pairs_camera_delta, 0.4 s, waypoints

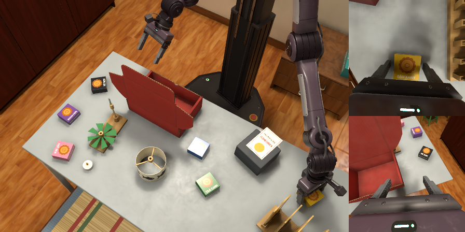R -104 -248 1354, -46 76 45, -68 -63 38, 88. L 480 277 1200, 14 66 74, -86 45 -24, 88. Base. Camera 1205, -2 -50 -87

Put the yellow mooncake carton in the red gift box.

R: position x=+0 y=+0 z=+0 | L: position x=+0 y=+0 z=+1 grip=-32 | base forward=+0 left=+0 turn_left=+0.0
